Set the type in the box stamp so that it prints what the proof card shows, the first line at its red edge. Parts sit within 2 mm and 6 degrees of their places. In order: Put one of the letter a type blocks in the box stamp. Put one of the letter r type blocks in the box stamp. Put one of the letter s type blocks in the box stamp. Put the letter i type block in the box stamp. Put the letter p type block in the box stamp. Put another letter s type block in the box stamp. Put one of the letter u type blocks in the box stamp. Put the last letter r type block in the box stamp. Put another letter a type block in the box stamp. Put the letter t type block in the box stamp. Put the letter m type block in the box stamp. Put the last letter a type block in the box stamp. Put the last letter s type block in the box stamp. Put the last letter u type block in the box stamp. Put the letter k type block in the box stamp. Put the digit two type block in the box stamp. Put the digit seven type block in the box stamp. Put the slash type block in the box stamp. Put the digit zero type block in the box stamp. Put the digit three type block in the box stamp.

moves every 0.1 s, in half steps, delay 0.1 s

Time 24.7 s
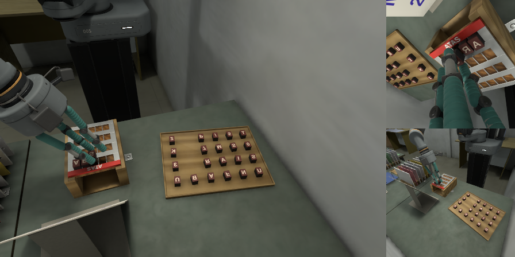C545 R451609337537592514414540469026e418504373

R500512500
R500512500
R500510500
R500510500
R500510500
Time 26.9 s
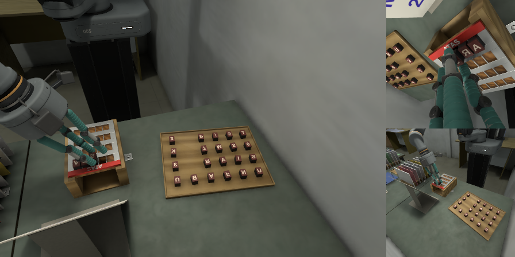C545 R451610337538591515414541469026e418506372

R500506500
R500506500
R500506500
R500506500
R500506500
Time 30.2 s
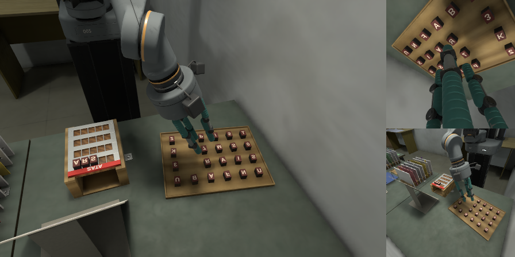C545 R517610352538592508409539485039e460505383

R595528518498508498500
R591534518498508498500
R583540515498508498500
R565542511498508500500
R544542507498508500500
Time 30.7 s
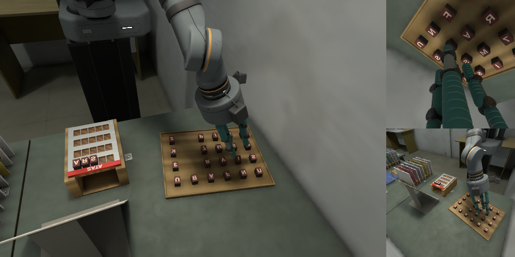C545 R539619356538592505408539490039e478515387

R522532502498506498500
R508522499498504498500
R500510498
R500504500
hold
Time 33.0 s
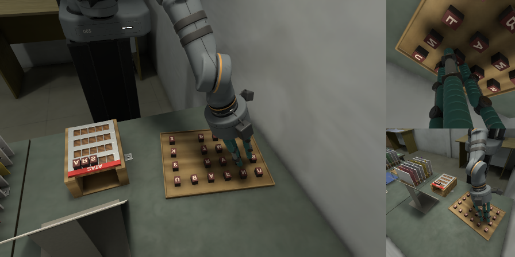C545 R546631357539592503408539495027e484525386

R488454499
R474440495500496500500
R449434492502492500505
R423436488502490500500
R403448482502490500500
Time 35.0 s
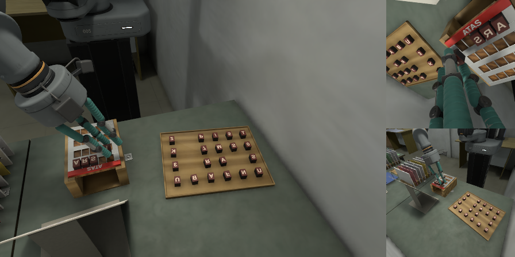C545 R459606340537592514413540470026e423501375

R490508499
hold
hold
R502500500
hold
hold
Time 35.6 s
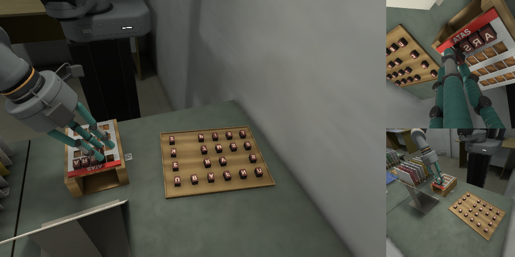C545 R456608339537592514414540468026e422503374

hold
R500502500
R500508500
R500512498
R500512498
R500510500
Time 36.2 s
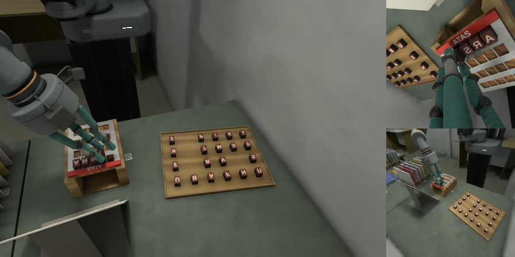C545 R456609339537592515414540468026e422504373

R500510500500502502500
R500512500
R500512500500500500500
R500510500
R500508500
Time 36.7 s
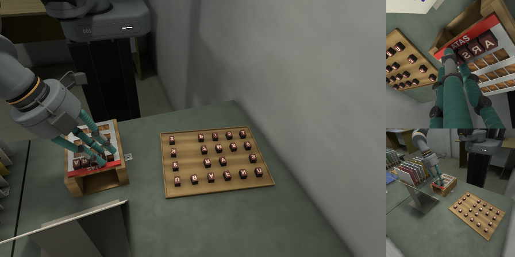C545 R456612339537592514414539469026e422505372

hold
hold
R500500500500500500510
R500500500500500500504
hold
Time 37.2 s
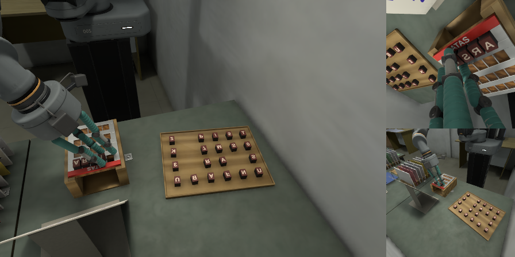C545 R456613339537592514414539469029e422506372

hold
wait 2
R500488500
R504476502
R519468512500502500500
R540470524500504500500
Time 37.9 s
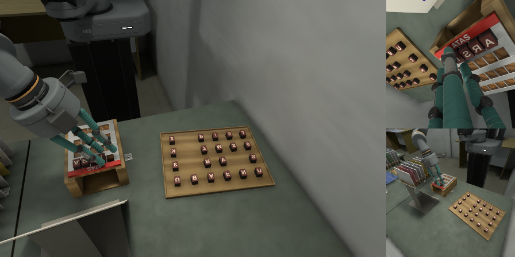C545 R456610339537592514414539469031e422504373

R564478537500504500500
R583488549500506500508
R589498554500506500500
R589504554500506500500
R587508552500506500500
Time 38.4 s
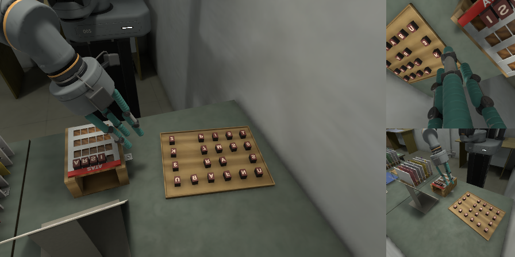C545 R474606350537592512412539473035e433497381

R587512552500508500500
R587516552500508500500
R587520552500506500500
R585526551500506500500
R583532551500506500500
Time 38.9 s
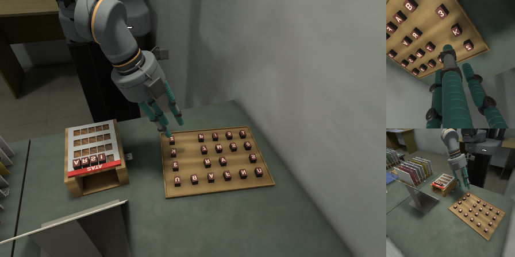C545 R497609364538592509410539479039e449495388

R579540549500508500500
R572544542498508498500
R553546530498506498500
R532544520498506500500
R517536508500506498500
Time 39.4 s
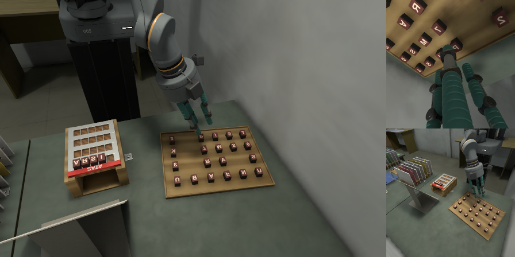C545 R516621376538592507409539484039e467501392

R508524501500504498500
hold
R500502500
hold
hold
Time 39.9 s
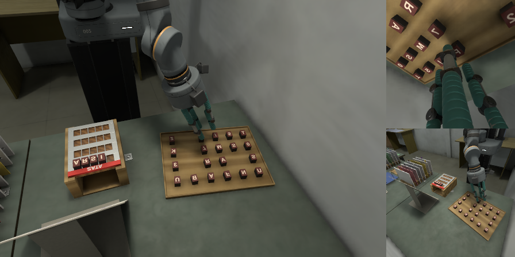C545 R518626378539592506409539487039e470505391

R500512496500502500500
R501524494502504498500
R501526494
R500518496
hold
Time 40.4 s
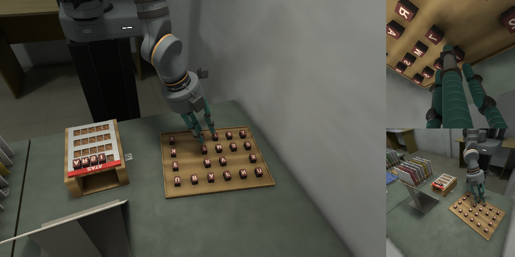C545 R519630377539592506409540489039e470509389

hold
hold
R500500500500500500486
hold
hold
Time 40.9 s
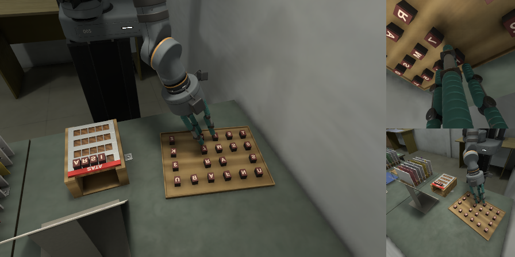C545 R519631377539592506409540489036e470510389

hold
hold
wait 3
R500488500500500500495
R500474500
R494456497500498500500
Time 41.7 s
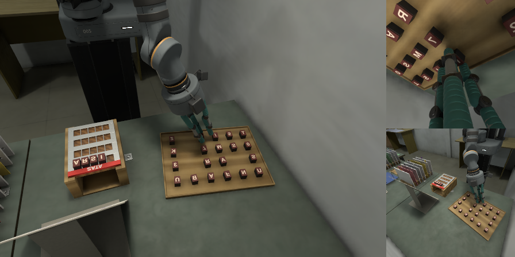C545 R519630377539592506409540489027e470509389

R485444492500496500500
R466436482502494500505
R447436470502494502500
R430444458502492502500
R423454453500492502500
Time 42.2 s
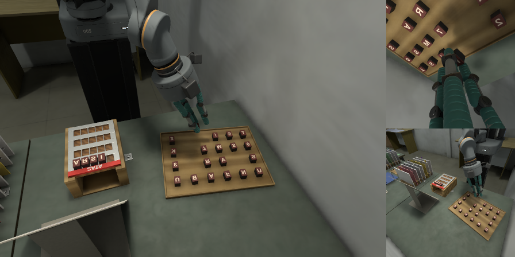C545 R512615373539592507409540486026e462498392

R419466451500492500500
R417472449502492500500
R413478448502492500500
R413484446500494500500
R413488446500494500500
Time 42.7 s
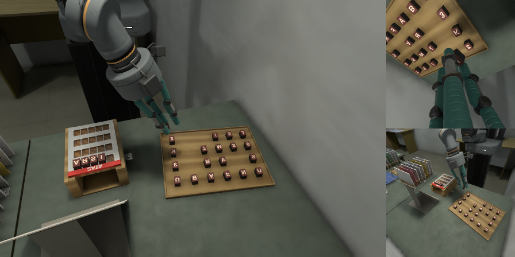C545 R493606361539592510411540480026e444494387

R415492449500492502500
R417500451500492502500
R421506453500492500500
R432510458500494500500
R449514468500494500500
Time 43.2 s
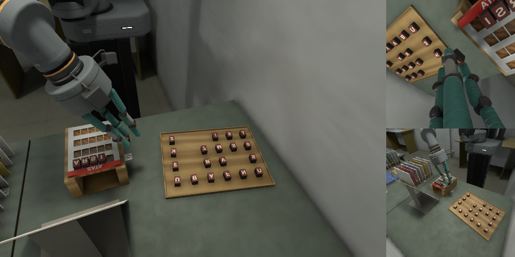C545 R468604346537592513412540473026e429498379

R470516481498494500500
R485514490498496500500
R494508495
hold
R500500500
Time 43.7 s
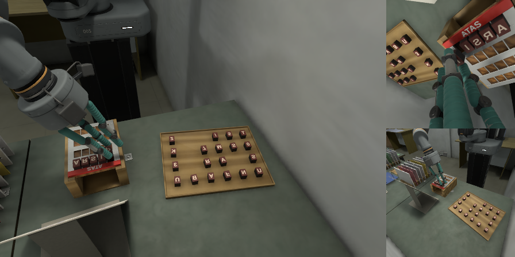C545 R461608341537592515414540469026e425502375

hold
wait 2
R500506500
R500510500
R500512500
R500512500
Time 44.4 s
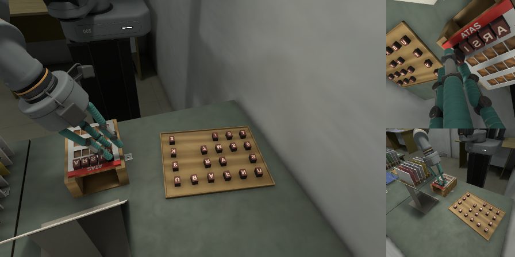C545 R461608341537592514414540469026e425503374

R498512500
R498512500
R500510500
R500510500
R500508500
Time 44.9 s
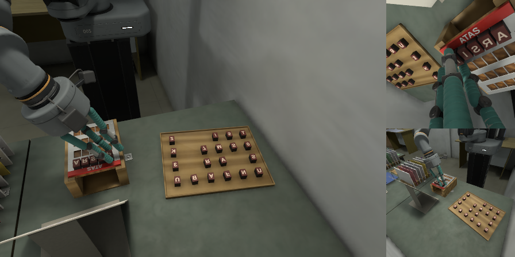C545 R460612340537592514414540469026e425504373

hold
hold
R500500502500500500510
R500500502500500500504
R500500500
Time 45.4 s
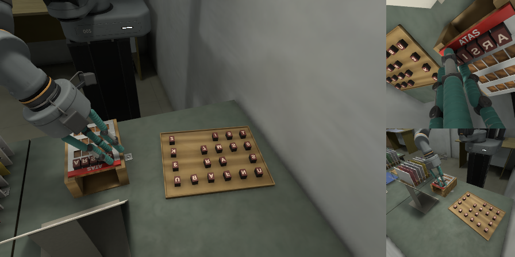C545 R460613341537592514414540469027e425505373

hold
hold
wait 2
R500488500
R504476500
R523468507
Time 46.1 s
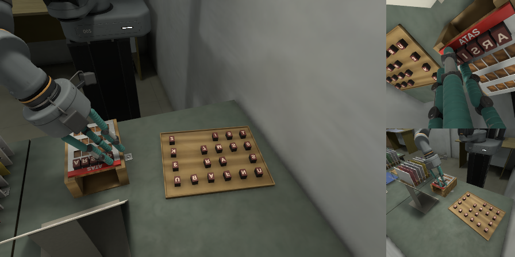C545 R460613341537592514414540469031e425504373

R546470517
R574480526
R593488530500502500507
R603496533
R601502533500502500500
